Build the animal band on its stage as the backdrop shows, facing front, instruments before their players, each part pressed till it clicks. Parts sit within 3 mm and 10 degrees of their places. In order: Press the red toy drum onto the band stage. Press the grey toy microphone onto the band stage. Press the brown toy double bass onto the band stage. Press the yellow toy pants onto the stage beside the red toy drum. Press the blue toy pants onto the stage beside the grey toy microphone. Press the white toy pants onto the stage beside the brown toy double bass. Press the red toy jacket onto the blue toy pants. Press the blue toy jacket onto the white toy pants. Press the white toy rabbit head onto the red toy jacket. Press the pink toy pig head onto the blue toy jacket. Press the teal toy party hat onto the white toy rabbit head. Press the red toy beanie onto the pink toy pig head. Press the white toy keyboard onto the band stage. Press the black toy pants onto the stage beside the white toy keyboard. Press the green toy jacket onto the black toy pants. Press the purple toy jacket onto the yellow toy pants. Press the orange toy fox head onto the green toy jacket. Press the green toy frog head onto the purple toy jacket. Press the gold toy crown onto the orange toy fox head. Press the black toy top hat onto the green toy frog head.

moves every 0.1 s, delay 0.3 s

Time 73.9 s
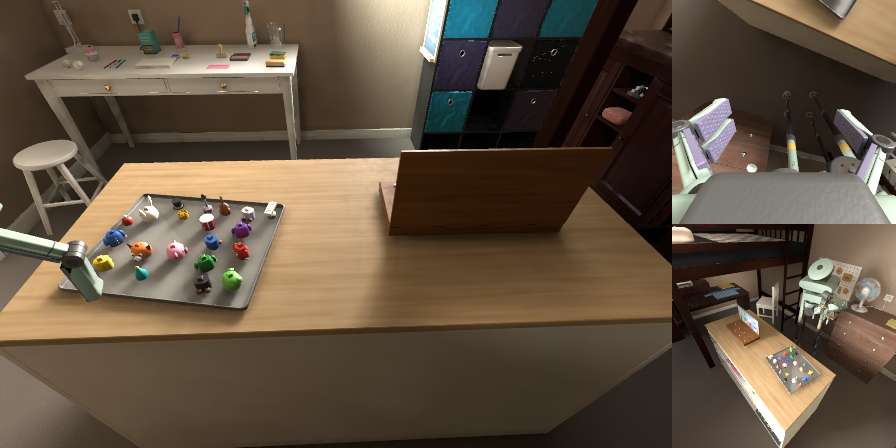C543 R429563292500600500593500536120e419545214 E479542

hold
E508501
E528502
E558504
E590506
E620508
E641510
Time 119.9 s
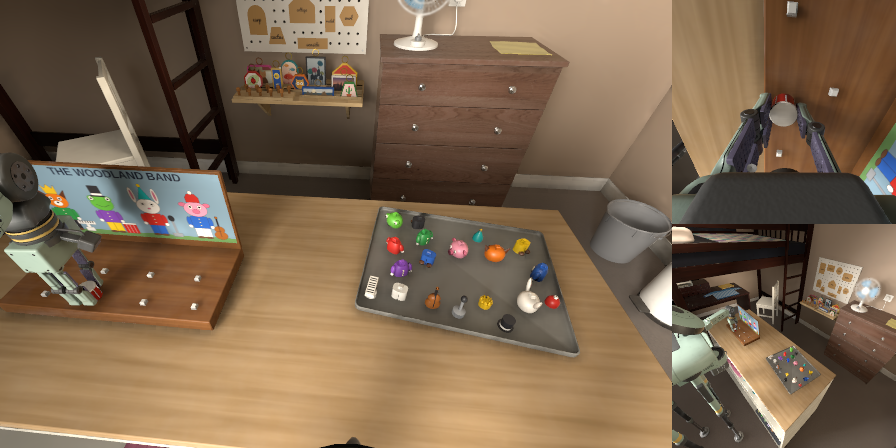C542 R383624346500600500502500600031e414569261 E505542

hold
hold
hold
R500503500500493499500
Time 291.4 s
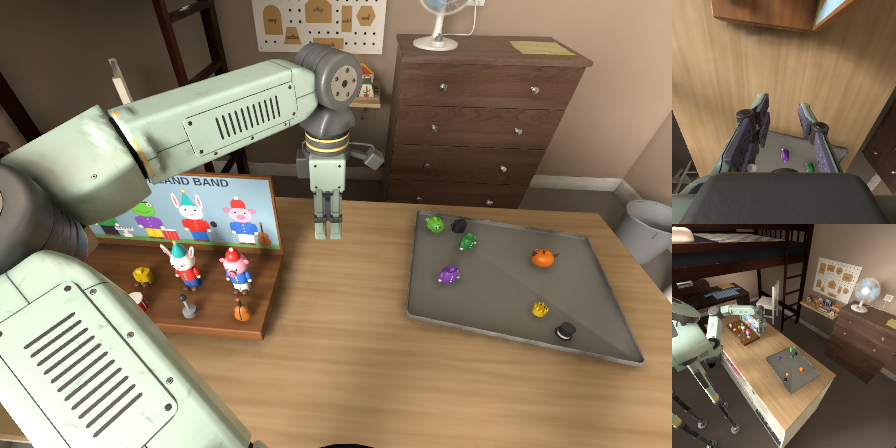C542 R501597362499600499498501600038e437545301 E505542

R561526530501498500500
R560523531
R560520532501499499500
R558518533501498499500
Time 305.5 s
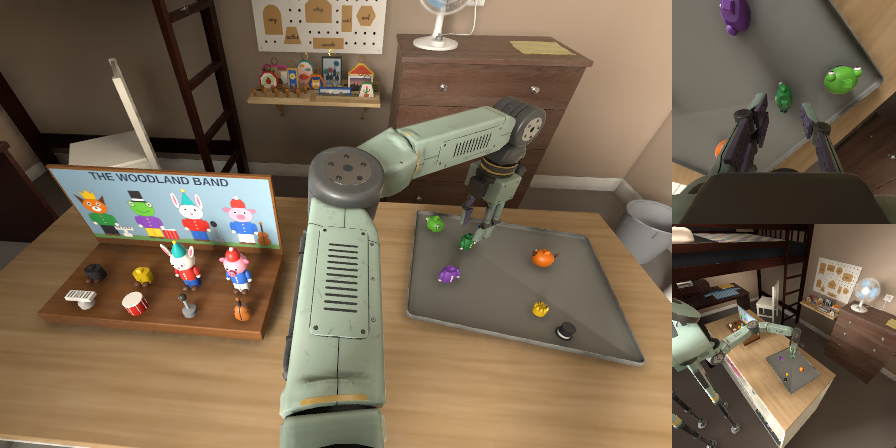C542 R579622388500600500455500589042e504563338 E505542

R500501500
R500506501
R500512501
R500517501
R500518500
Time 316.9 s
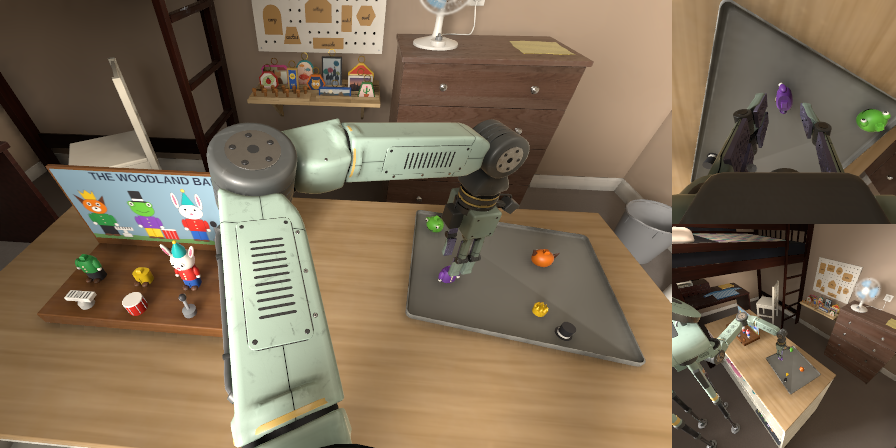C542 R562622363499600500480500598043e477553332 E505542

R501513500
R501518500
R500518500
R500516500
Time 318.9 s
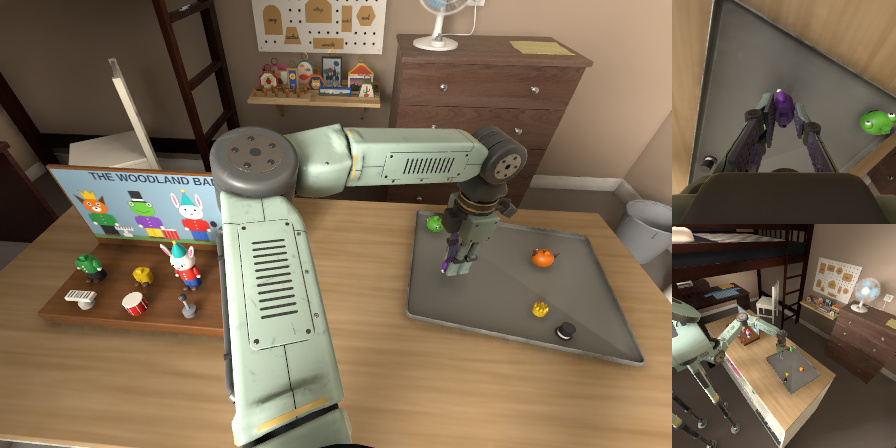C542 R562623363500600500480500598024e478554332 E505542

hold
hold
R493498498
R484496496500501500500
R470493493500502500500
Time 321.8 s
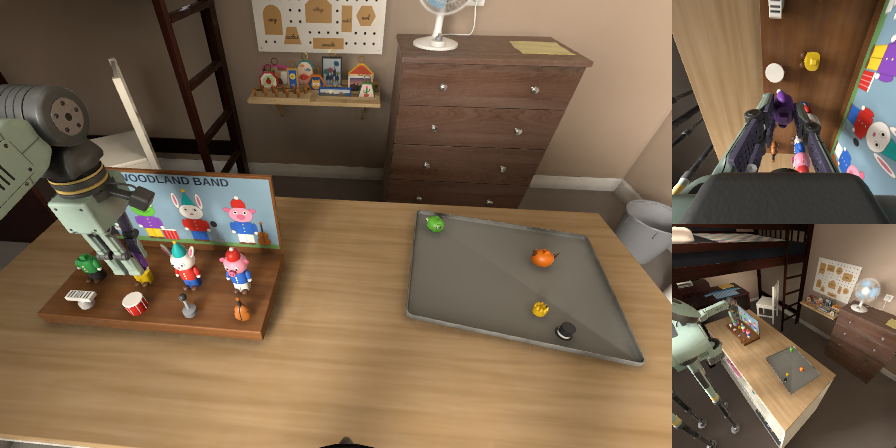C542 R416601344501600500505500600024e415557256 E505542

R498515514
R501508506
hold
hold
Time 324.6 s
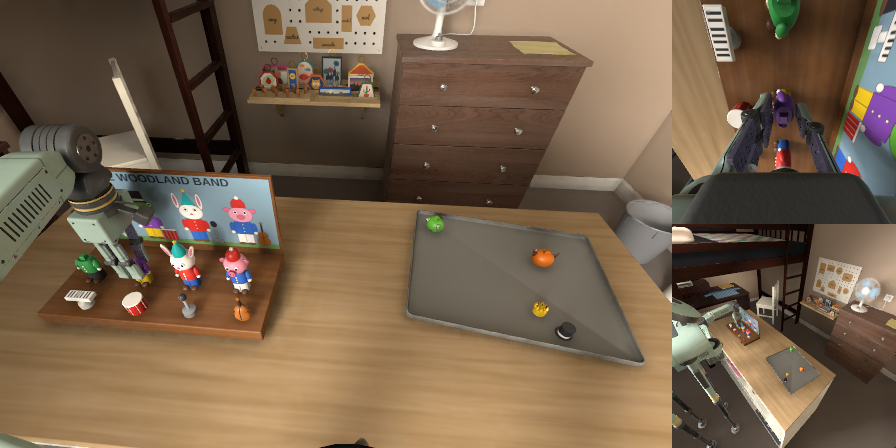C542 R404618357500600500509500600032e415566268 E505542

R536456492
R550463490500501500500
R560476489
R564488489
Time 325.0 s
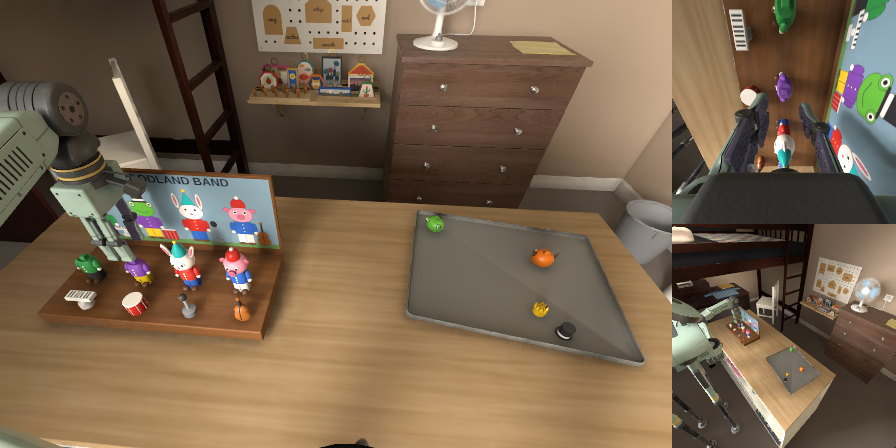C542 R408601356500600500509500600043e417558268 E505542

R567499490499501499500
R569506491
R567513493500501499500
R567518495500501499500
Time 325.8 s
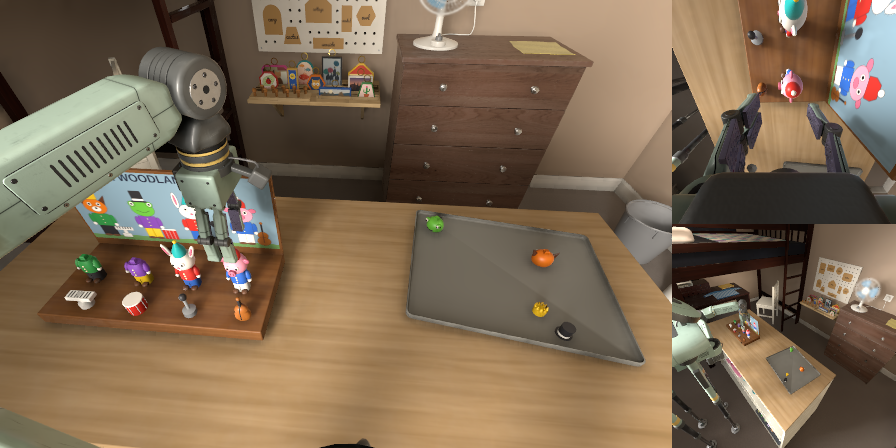C542 R461594348499600500512500599061e420549269 E505542

R569526502e520506548
R568524504500501498500e523519554
R568522506e530516554
R567519507500501499500e538507551
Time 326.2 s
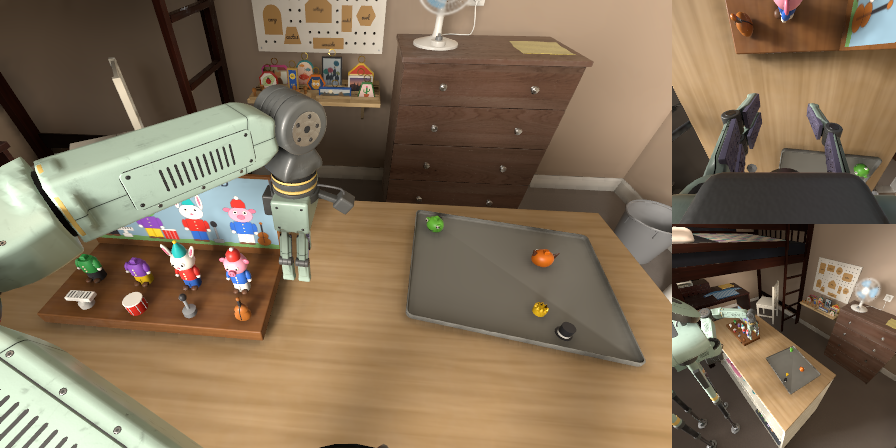C542 R490605348499600500513500599061e426547285 E505542

R569515508
R568512509501501499500
R568510511501501499500
R568508513
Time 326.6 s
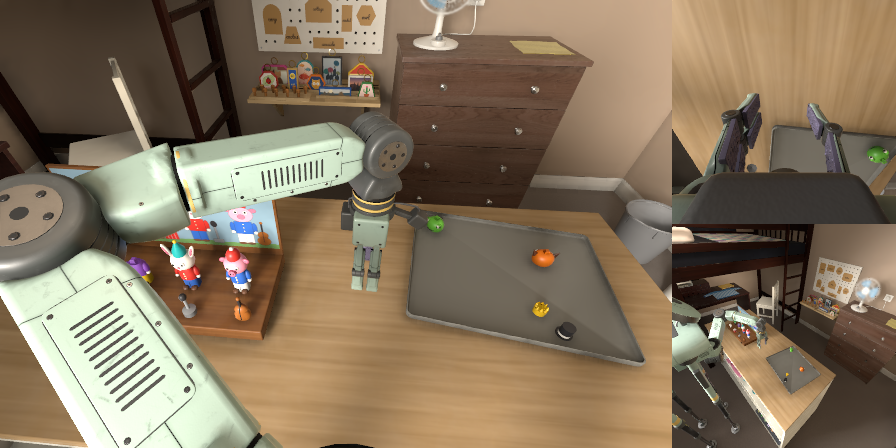C542 R519614350499600499514501599061e439552308 E505542

R567505515500501499500
R567503516
R566502517501501499500
R565502518501501500500
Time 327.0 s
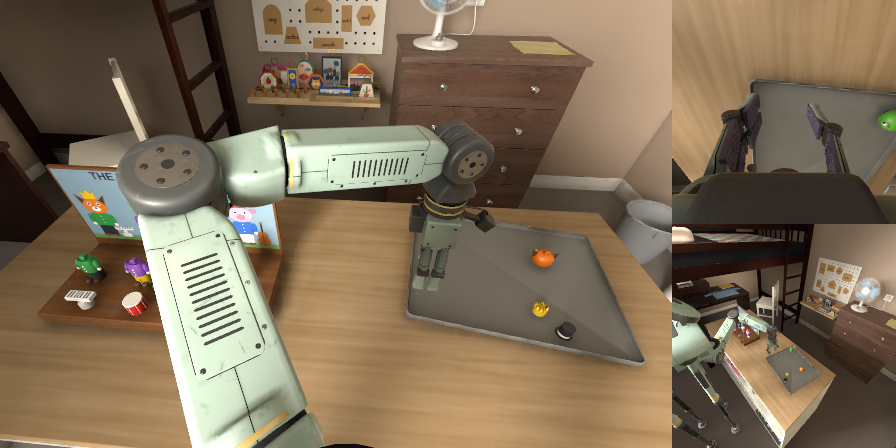C542 R547618354499600500515501599061e462552325 E505542

R566501520501501499500
R565502521501501499500
R565502522501501499500
R561503522
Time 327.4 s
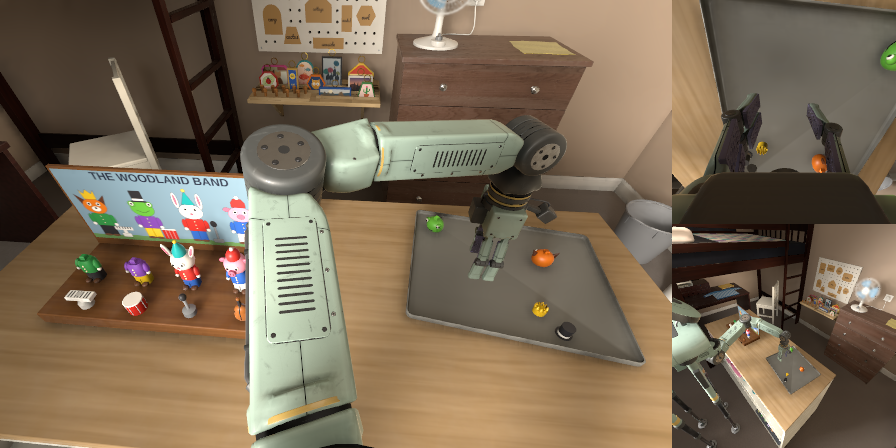C542 R576619361499600499517501599061e490555335 E505542

R554505521501501499500
R545506518
R529505513502501499500
R516504508
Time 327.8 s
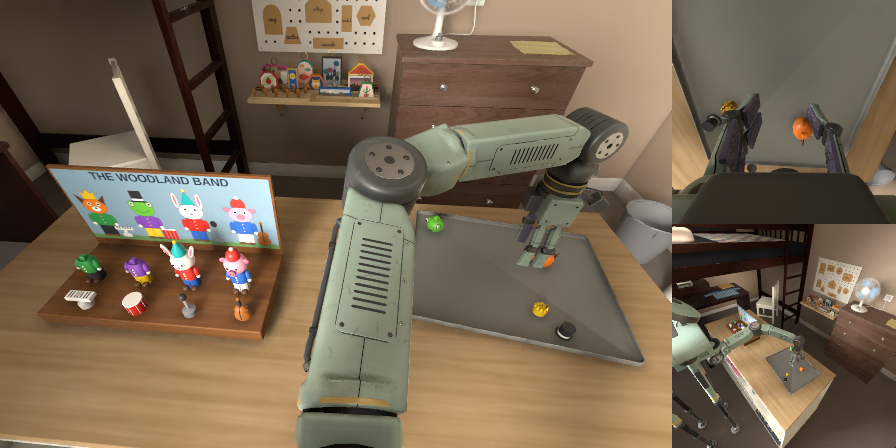C542 R603620369500600499518501598061e520560336 E505542

R506503505
hold
R500500501500500500500
hold
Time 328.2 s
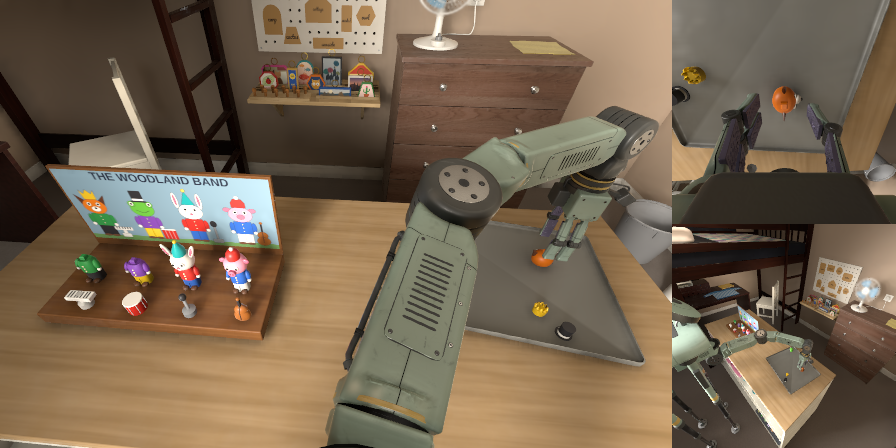C542 R617622374500600500519500598061e538564331 E505542

hold
R499507500
R499514500500499500500
R500519501
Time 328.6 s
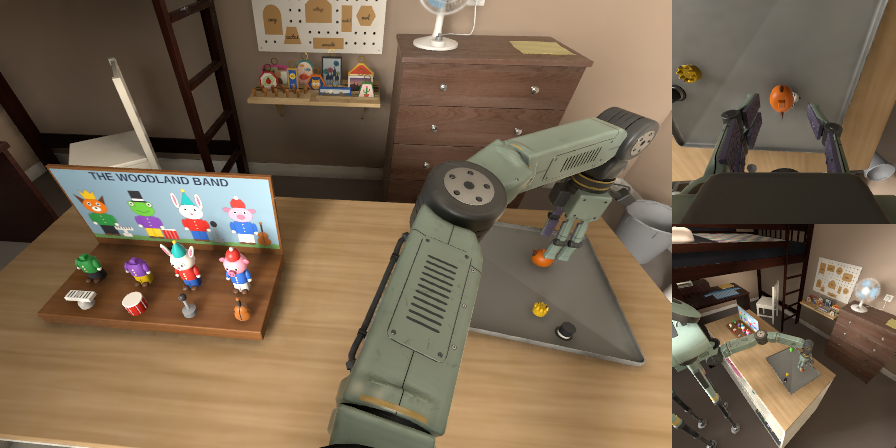C542 R617622375500600500519500598061e539564331 E505542

R500519501
R500517500
R500513500500500500473
R500508500
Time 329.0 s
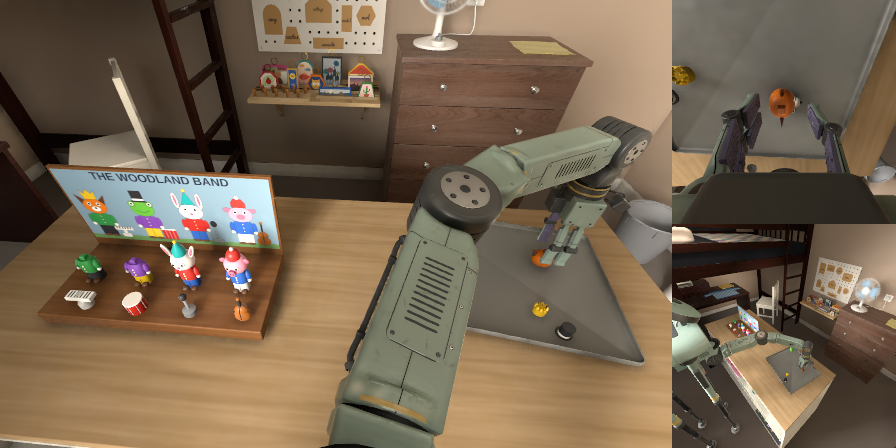C542 R617627375500600500519500598061e538567331 E505542

hold
R500501500
hold
hold
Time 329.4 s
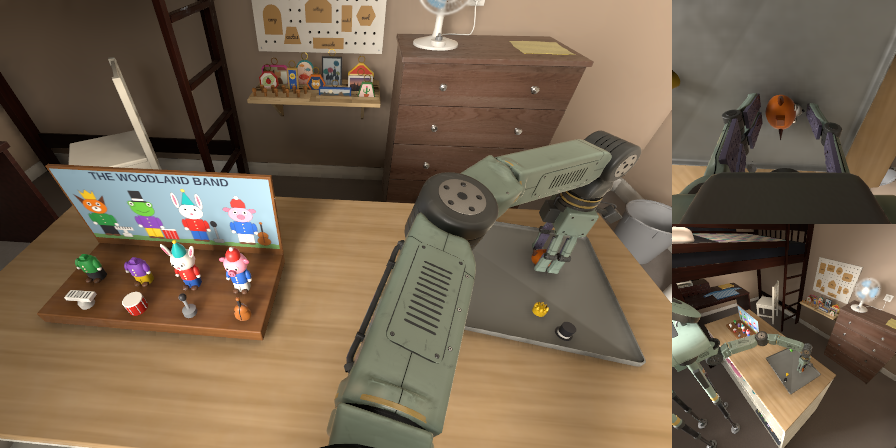C542 R617633375500600500518500598057e538569332 E505542

hold
R500499499
R500496499
R500487500
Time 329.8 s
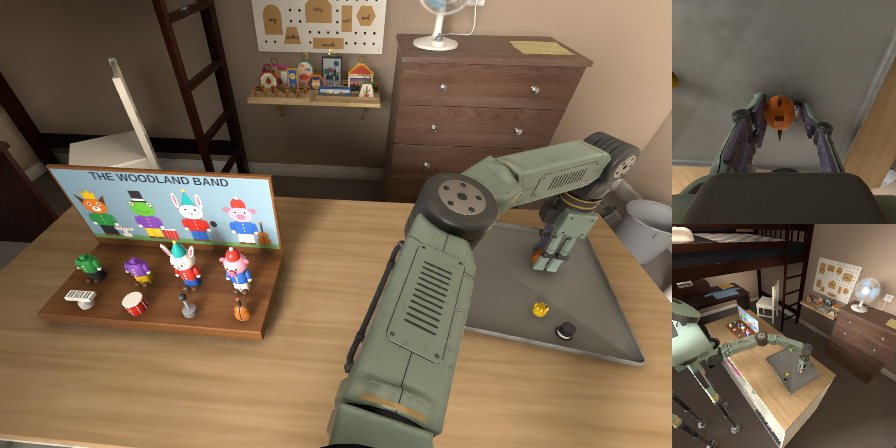C542 R617633375500600500519500598045e538570332 E505542

R500479500
R501475500
R500477500
R500485500
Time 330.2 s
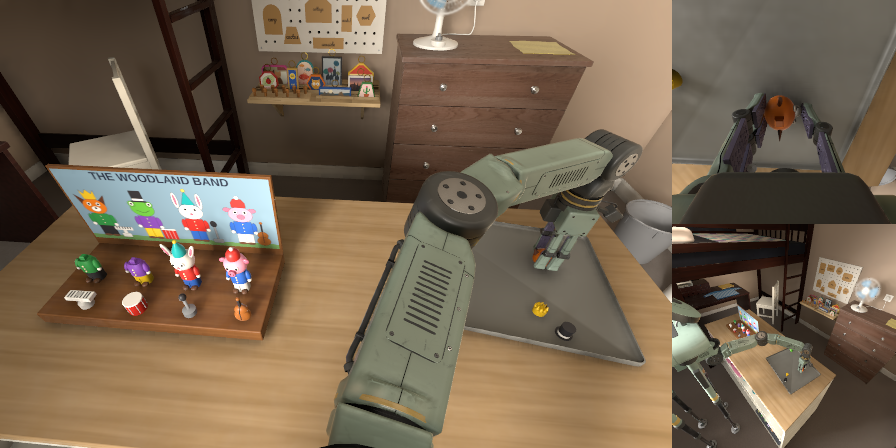C542 R617631375500600500518500598044e538568332 E505542

hold
R500500500
hold
R498500500
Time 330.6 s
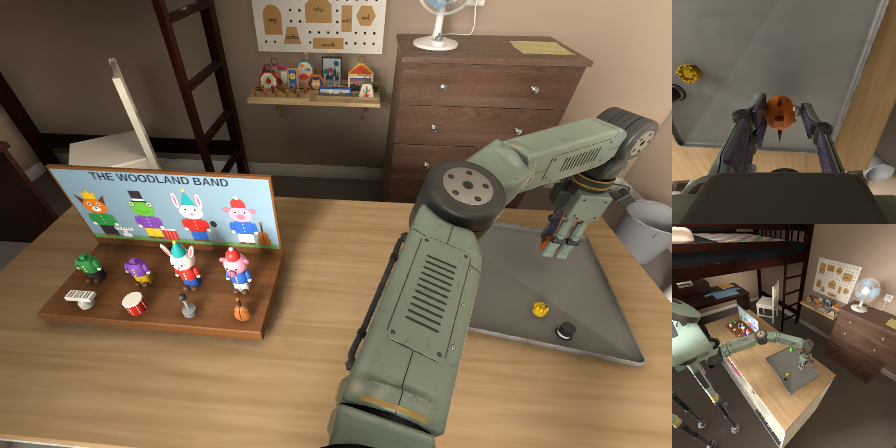C542 R617622375500600500519500598044e538564331 E505542

R493497499500496500500
R485494497500491500500
R470492495500484500500
R456491492500479500500
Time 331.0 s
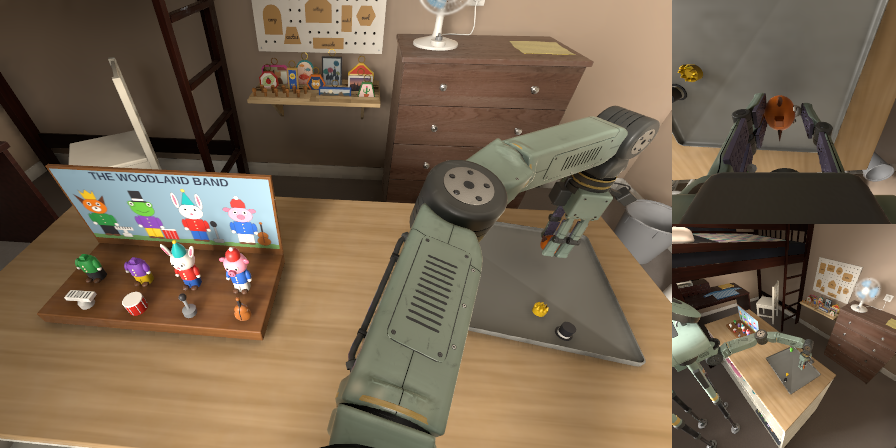C542 R617622375500600500519500598044e538564331 E505542

R444492490500476500500
R436494489499475500500
R433495489498475500500
R433495489499475500500
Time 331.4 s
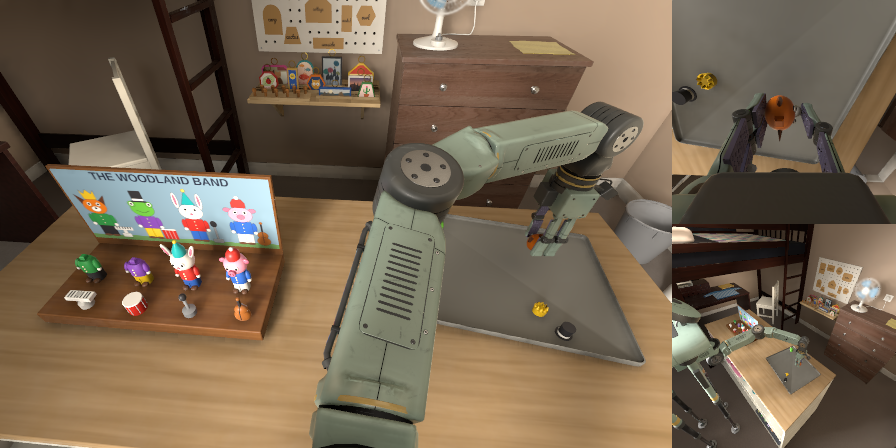C542 R605619373500600501497499600044e523559335 E505542

R433495490499474501500
R433494490499475501500
R433493491499475500500e439499481
R432490491499474500500e439502477
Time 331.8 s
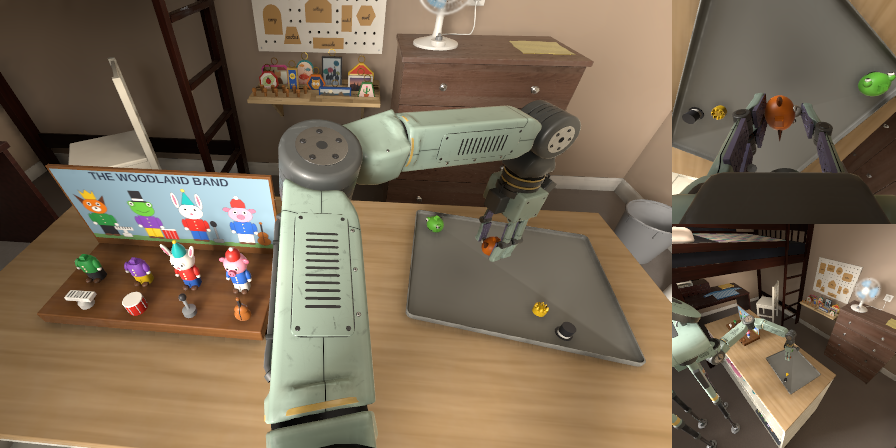C542 R577616368501600501461499592044e492552335 E505542

R433489492499475500500e446496472
R432486493499475501500e446502469
R433484493499475501500e450505467
R431482494499474500500
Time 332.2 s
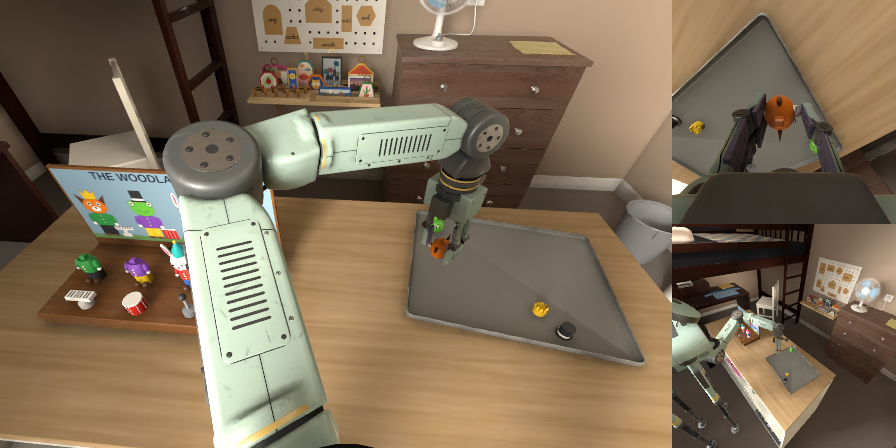C542 R549613364501600501430500571044e466550327 E505542

R433480494499475500500
R434478495499475501500
R431478496499474501500
R431478496500474501500
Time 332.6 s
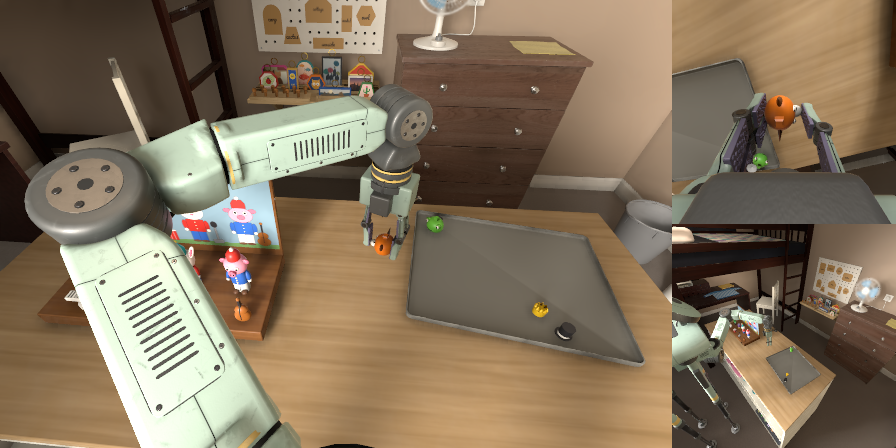C542 R520607361501600501409500540044e444550311 E505542

R431480496500475500500
R432482496500475500500
R432485497499475501500
R433488498499475501500
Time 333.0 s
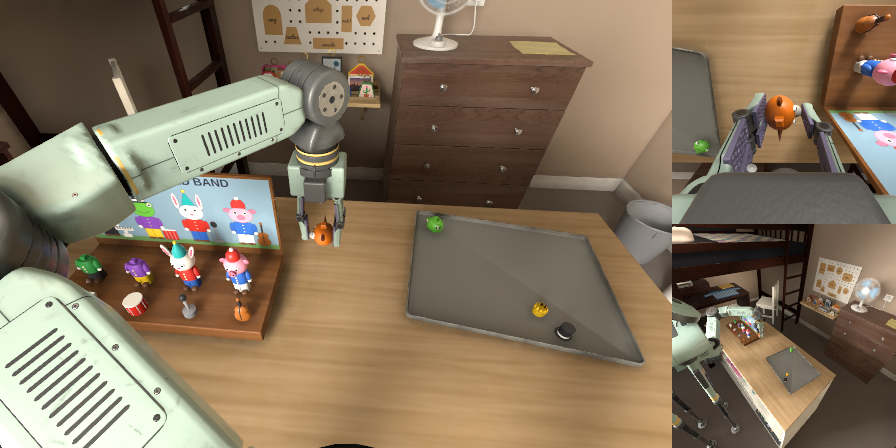C542 R491598359500600500400500504044e431546292 E505542

R433491498500475501500
R432493499500475501500
R432496499500475501500
R434499500500476501500
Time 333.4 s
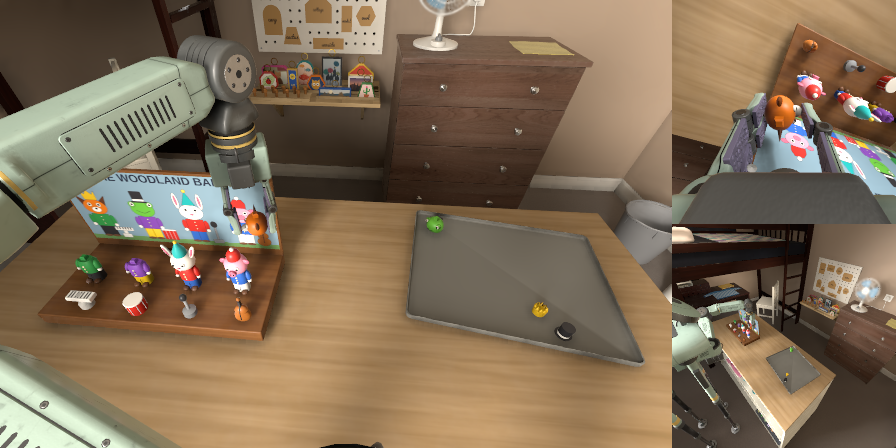C542 R462591357501600500405500467044e424543276 E505542

R434504500500476501500
R433509501500475501500
R432517501501475501500
R432523502501475501500
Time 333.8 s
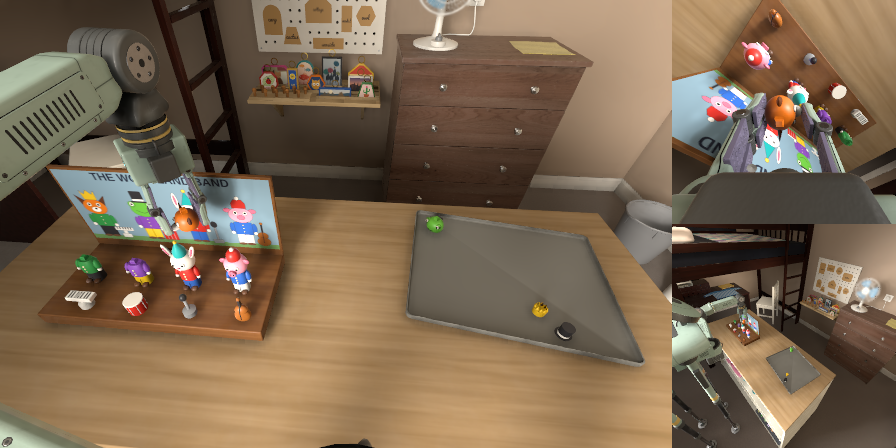C542 R433589357501600500424500435044e422543268 E505542

R435527503500475501500
R438528504500475501500
R448527504500477501500
R460523503500481502500
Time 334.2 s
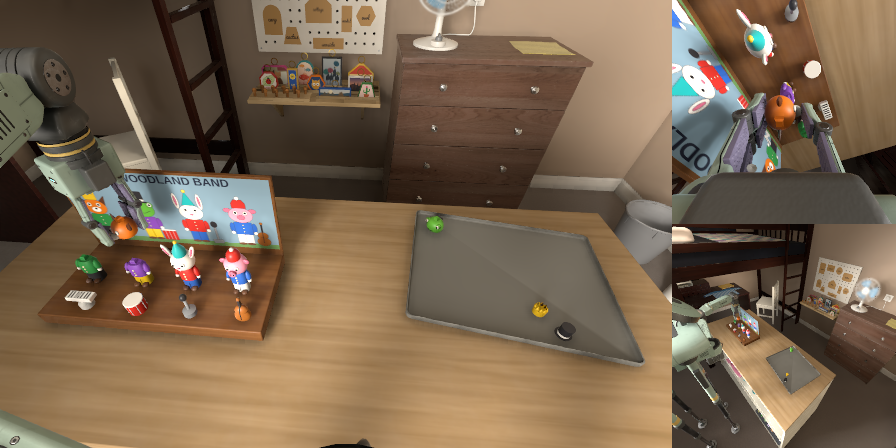C542 R404596357501600500453500412044e420548269 E505542

R476517503500487502500
R490510503501493501500
R498504502
R500501501
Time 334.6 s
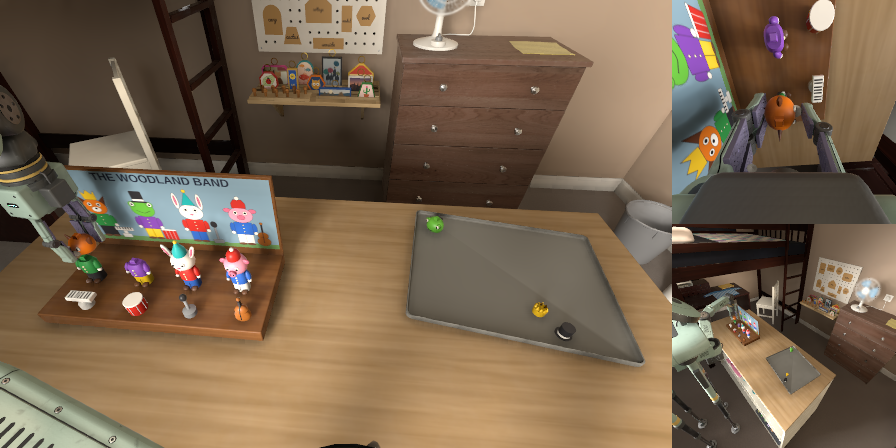C542 R381606358501600499485500401044e420555277 E505542

hold
hold
hold
R500504500
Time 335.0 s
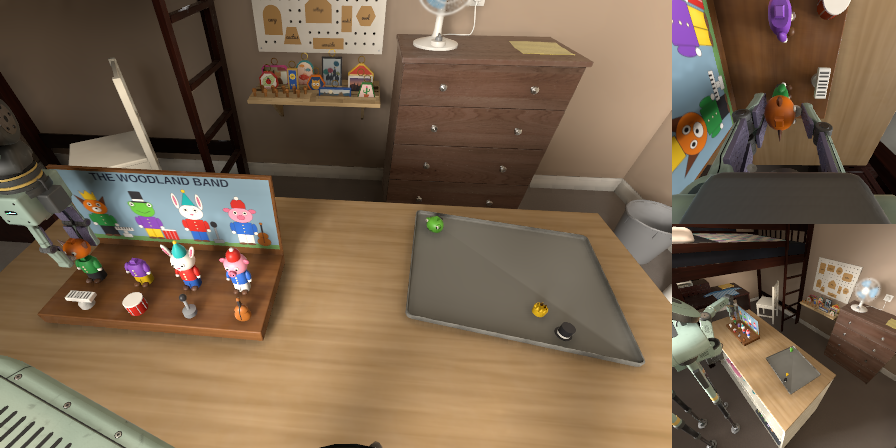C542 R378609358500600500491500400044e420557278 E505542

R500507500
R500508500
R500508500
R500508500
R500509500
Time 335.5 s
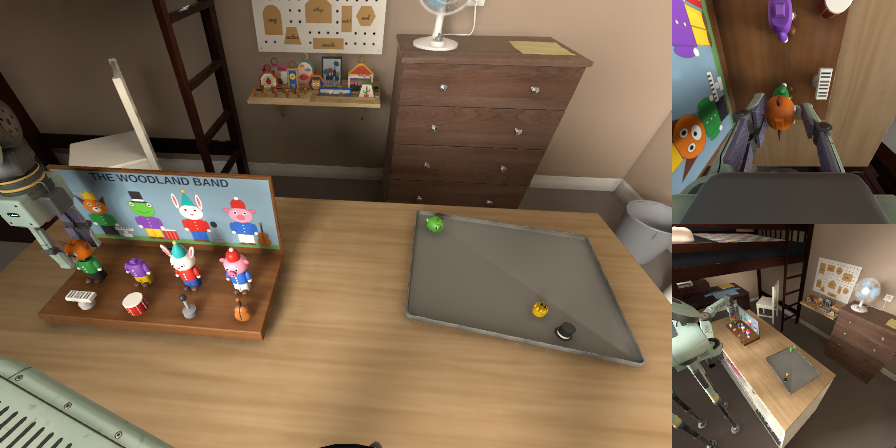C542 R379611358500600500491500400044e420557278 E505542

R500509500
R500508501
R500504501
R500499500
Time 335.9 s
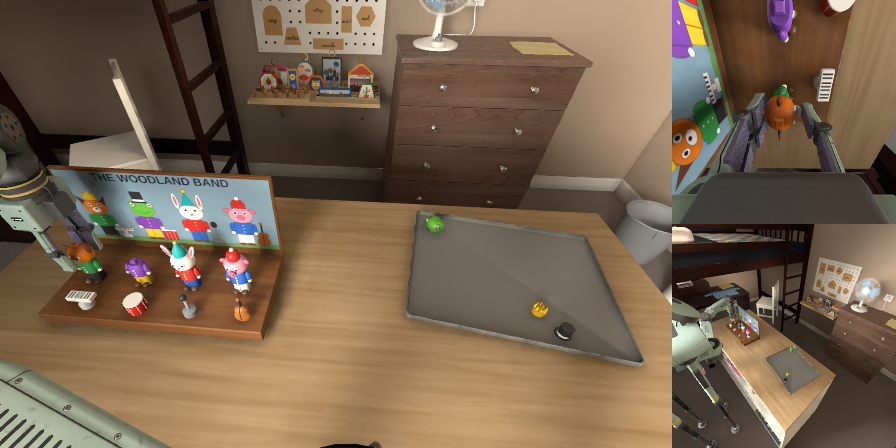C542 R378612358500600501491501400044e419558278 E505542

hold
R500498500
hold
hold
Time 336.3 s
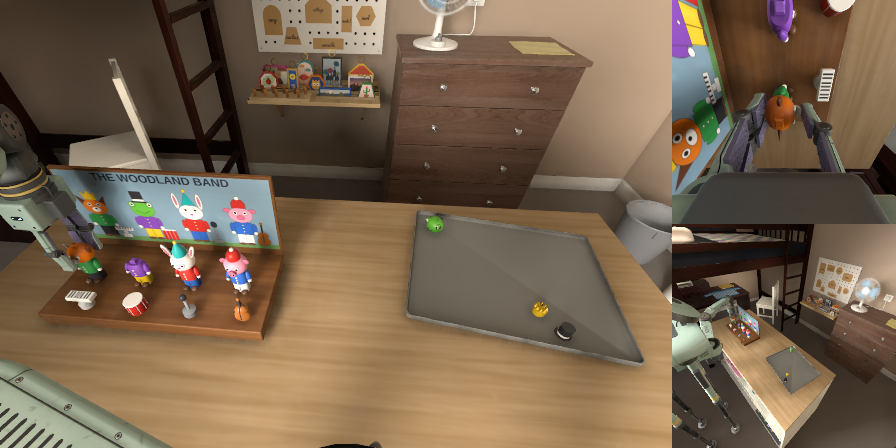C542 R379612358500600500491500400044e420558278 E505542

R500500500
hold
hold
hold
R500500500500500500510
R500500500500500500506
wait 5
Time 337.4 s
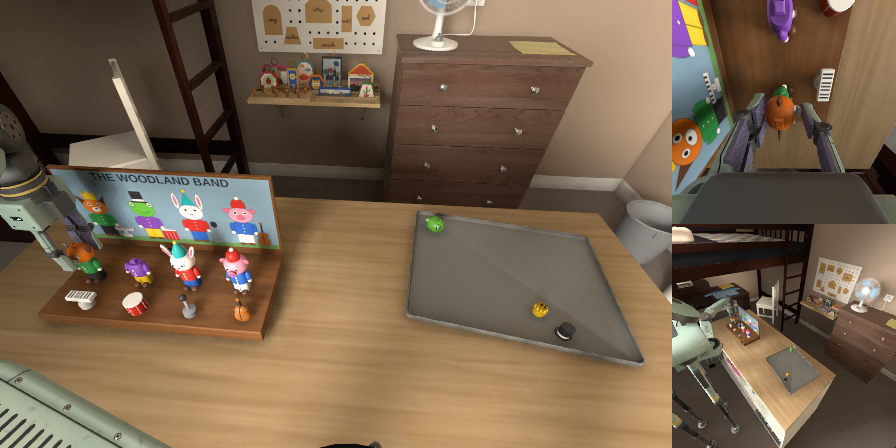C542 R379612358500600500491500400044e419558278 E505542

hold
R500494500500500500509
R500479500
R502466500
R506464498500501500500
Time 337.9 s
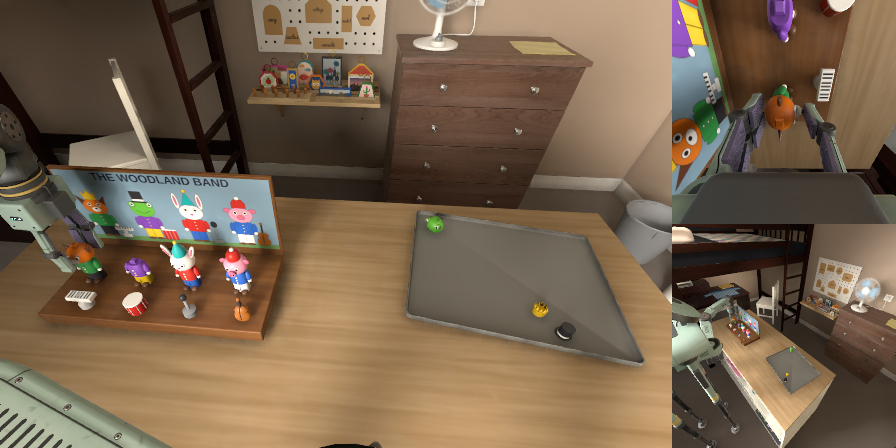C542 R379612358500600500491500400051e419558278 E505542

R514470495499503500493
R526477491499505500500
R541483488500507500500
R554487486500507500500
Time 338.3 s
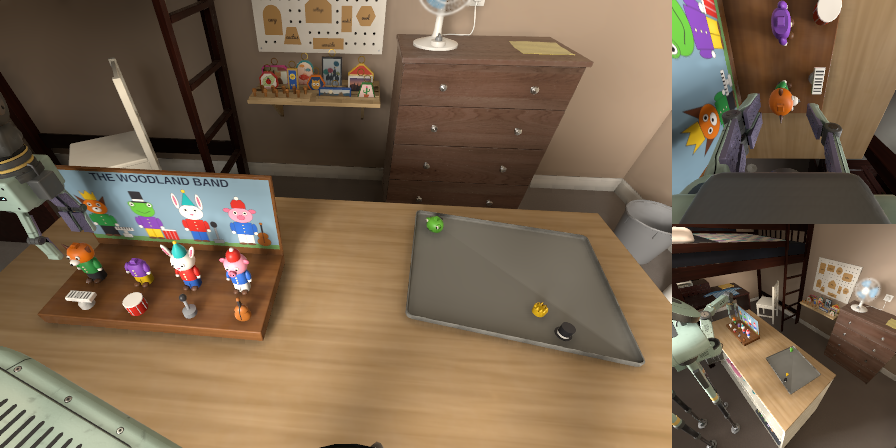C542 R380601358500600501490501400060e421553279 E505542

R563488486500508499500e496494469
R566488487500508499500e496500477
R567487490499507499500e498501487
R568484494499507499500e499501499
